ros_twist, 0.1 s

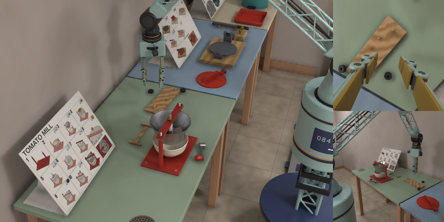R 87 -842 117, 0 2 -100, 45 -89 -1, 56. Base. Camera 1757 -106 1270, -75 -30 -59, -37 93 0

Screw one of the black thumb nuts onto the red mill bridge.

twist: {linear: {x: -0.156, y: -0.103, z: -0.091}, angular: {x: -0.02, y: -0.03, z: 0.64}}
gripper: {position: 0.056}
cmd_vel: {linear: {x: 0.000, y: 0.000}, angular: {z: 0.00}}
